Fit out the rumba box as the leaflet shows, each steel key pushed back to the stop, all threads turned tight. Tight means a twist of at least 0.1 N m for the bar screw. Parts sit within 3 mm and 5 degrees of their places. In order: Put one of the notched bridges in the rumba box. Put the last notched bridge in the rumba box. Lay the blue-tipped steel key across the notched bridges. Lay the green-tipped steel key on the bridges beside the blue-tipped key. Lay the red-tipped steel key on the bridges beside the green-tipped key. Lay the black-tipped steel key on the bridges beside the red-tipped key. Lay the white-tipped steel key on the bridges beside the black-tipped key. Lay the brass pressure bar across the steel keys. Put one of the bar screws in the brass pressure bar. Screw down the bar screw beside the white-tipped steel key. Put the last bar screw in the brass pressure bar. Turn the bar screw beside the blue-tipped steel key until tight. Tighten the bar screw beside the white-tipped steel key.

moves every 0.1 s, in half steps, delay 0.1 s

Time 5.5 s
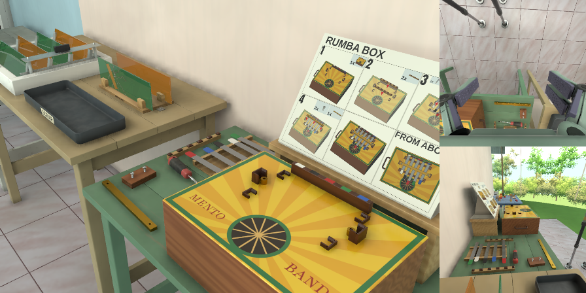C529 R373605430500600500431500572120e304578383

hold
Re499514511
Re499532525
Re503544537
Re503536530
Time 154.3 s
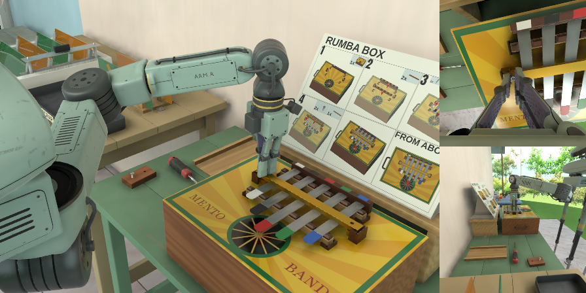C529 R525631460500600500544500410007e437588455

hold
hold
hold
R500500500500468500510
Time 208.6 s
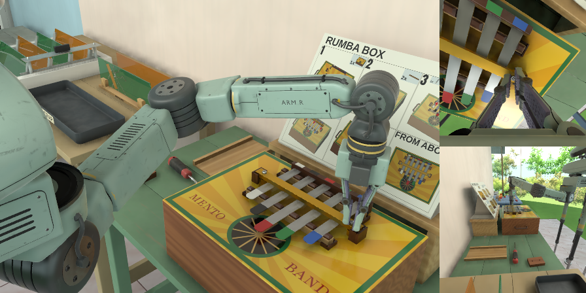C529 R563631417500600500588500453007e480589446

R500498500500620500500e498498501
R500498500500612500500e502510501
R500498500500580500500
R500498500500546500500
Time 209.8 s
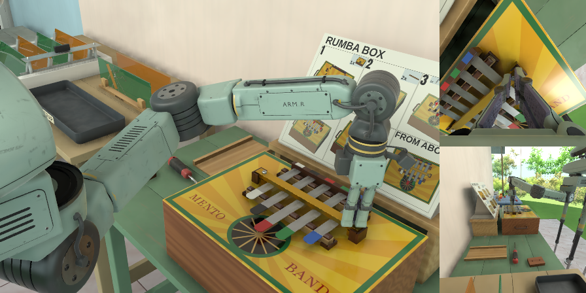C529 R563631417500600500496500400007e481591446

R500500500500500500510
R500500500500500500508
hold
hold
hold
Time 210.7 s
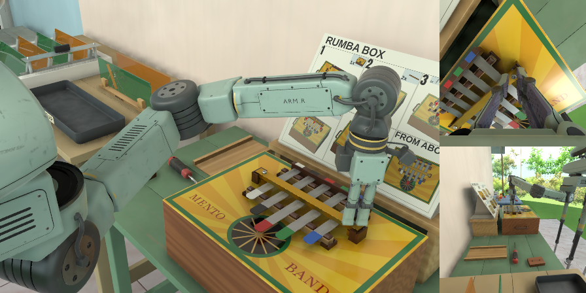C529 R563628417500600501496501400015e481589446

R482458522500452500500e472448498
R478466523498438501500e471466502
R474472531498426501500e468472505
R471476534500418500500e462472505
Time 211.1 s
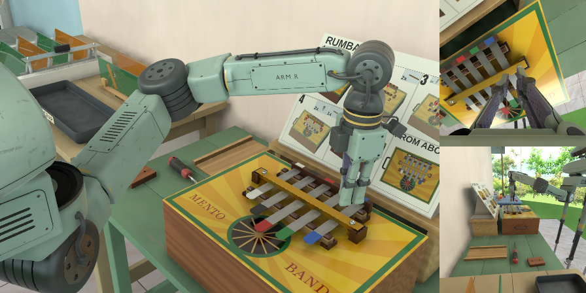C529 R560619421500600500529500404015e475579446

R469480535500416500500e462474505
R467484537500412500500e461484508
R467486537501414502500e462488507
R465488538501414502500e462488505
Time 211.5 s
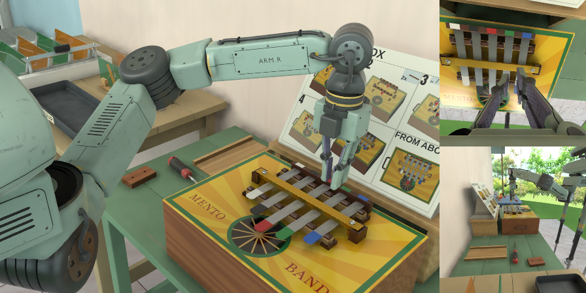C529 R553614429500600500579500439015e467574447

R465490538500412500500e459482504
R466492540500412500500e456478501
R466494540500414500500e460478500
R466498540500414500500e460478498
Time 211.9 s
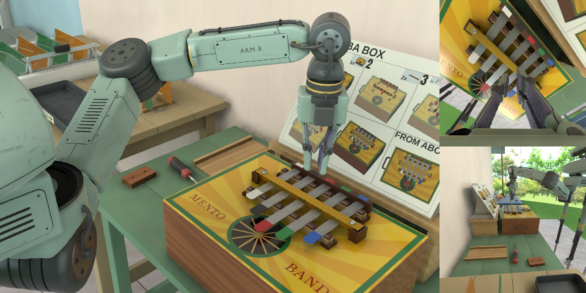C529 R546612437500600500600500499015e458570448

R466500540500412500500e461490501
R465504538500414500500e466504506
R466508540501412502500e468518512
R464512540501412502500e467510508
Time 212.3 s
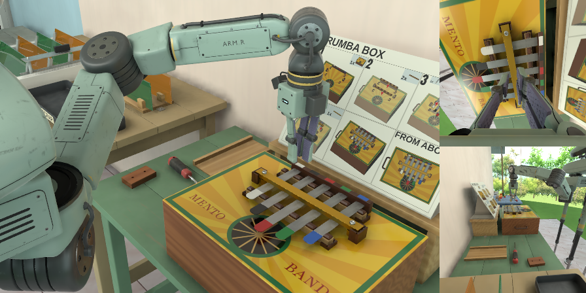C529 R538612445500600500581500559015e450568448

R465516538500412500500e463496501
R469518535500414500500e466510506
R471522534500416500500e471518509
R474526531500424500500
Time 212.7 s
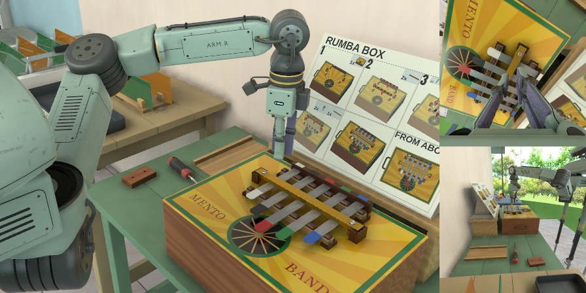C529 R531615453500600500529500596015e442570450

R476530526500436500500
R479534521500450500500
R486538515500468500500
R492538509500484500500e490508503
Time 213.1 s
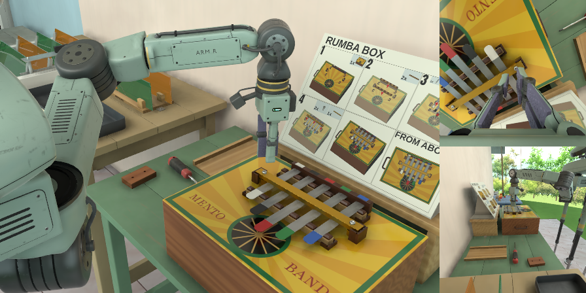C529 R526621459500600500481500598015e437572451

R497526503500494500500
R501510502500498500500
R500502500
hold
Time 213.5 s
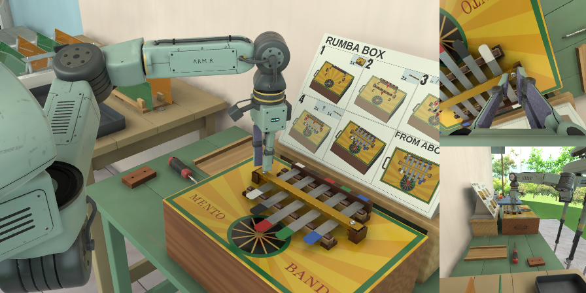C529 R525627460500600500474500596015e435574451

hold
R500508500
R500516500
R499520498
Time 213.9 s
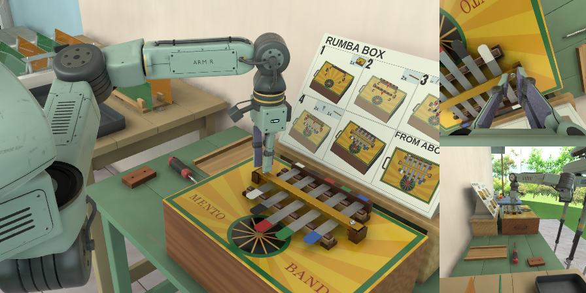C529 R525628460500600500474500597015e435574451

R499516498
hold
hold
hold
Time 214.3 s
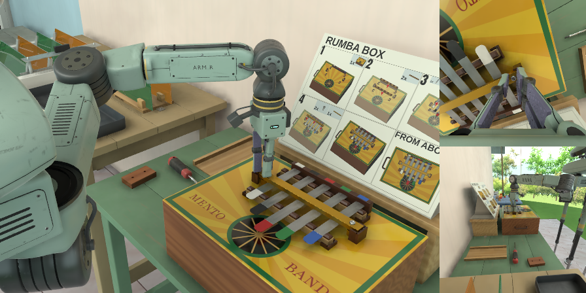C529 R525631460500600500474500597015e435576452

R501502502
R501504502
hold
R500504500
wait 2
R500502500500532500485e501506502
R500500500500568500500
R501500502500594500500e502522508
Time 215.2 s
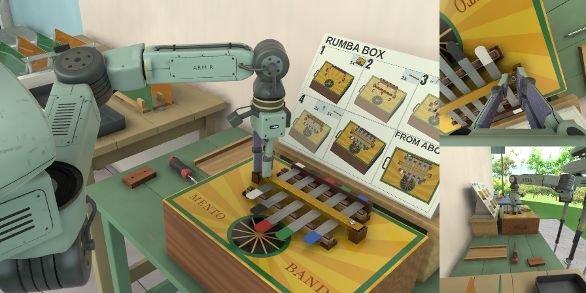C529 R525631460500600500482500598014e435576452

R498498501500608500500
R498498501500616500500e500526508
R498498501500620500500
R499498502500622500500e502522506
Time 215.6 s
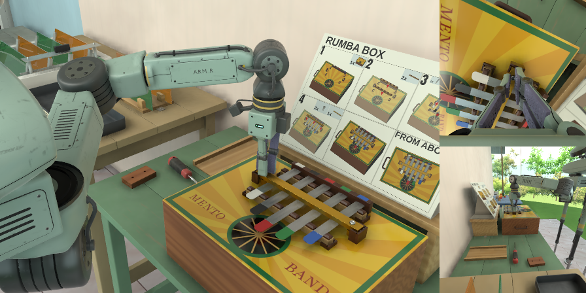C529 R525631460500600500554500584007e435582454

R501498502500620500500
R501498502500618500500e504520505
R500498500500612500500
R500498500500586500500e501508502
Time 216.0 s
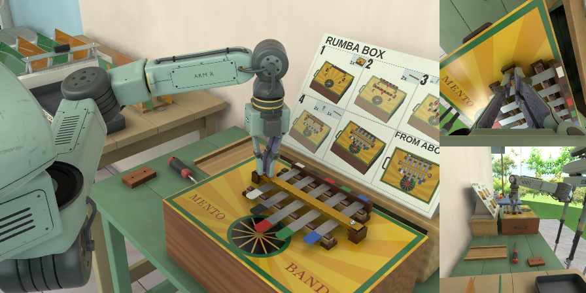C529 R525631460500600500599500511006e436587455

R500500500500500500500
hold
hold
hold
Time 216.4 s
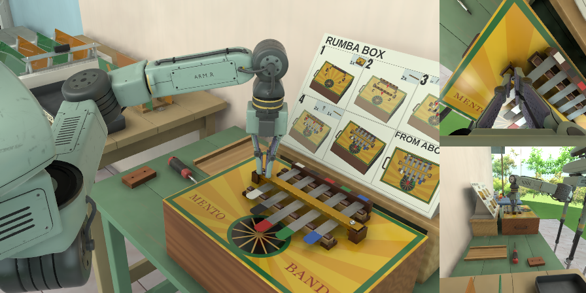C529 R524631460500600500600500492006e436588455

hold
R500500500500500500540
R500500500500500500540
R500500500500500500540
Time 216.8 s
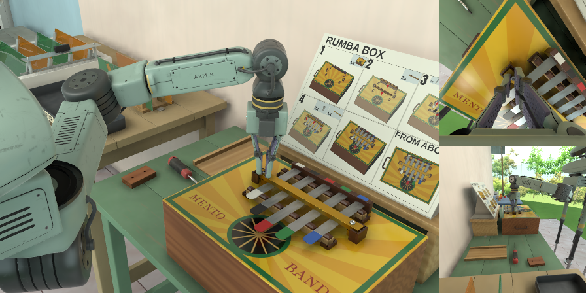C529 R524631460500600500600501492008e436588455

R502500499500500500539
hold
hold
hold
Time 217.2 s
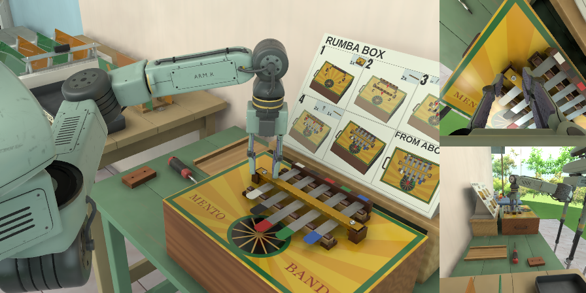C529 R524631460499600500600501492042e436588455

hold
hold
R500488500e497486497
R500468500e497460490
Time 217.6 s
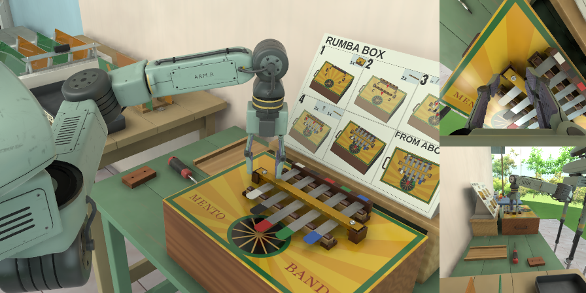C529 R524631460499600500600501492050e436588455

R498444499e500450487
R494430495e500450485
R486420488
R477416480
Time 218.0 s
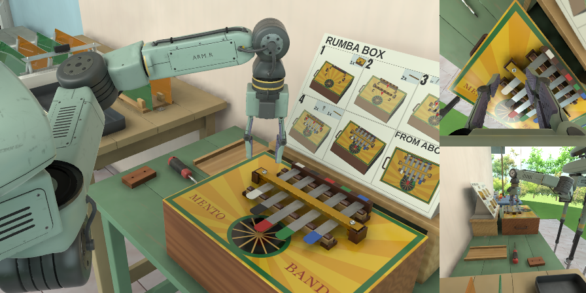C529 R524618460499600500600501492050e436579453

R477424478
R480444483e490470488
R489470491
R494488495
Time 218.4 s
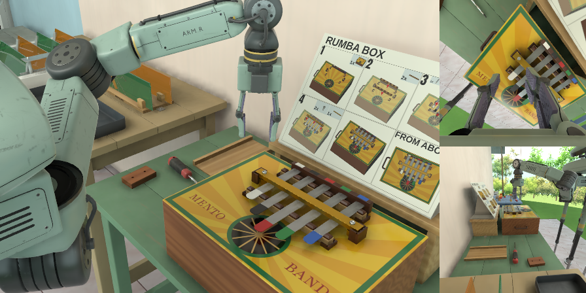C529 R519604456500600501600500492050e434571450

hold
hold
hold
hold
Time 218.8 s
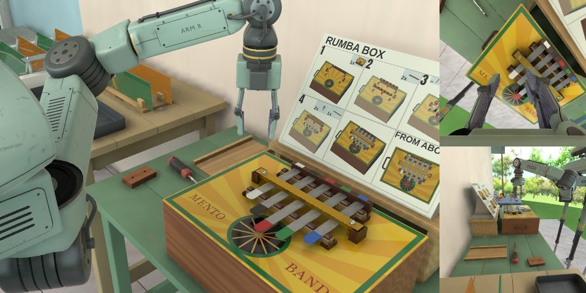C529 R519603455499600500600501492050e433570450

hold
hold
hold
hold
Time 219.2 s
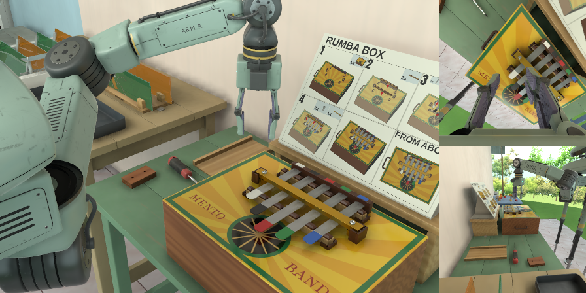C529 R519603455499600500600501492050e433570450

done
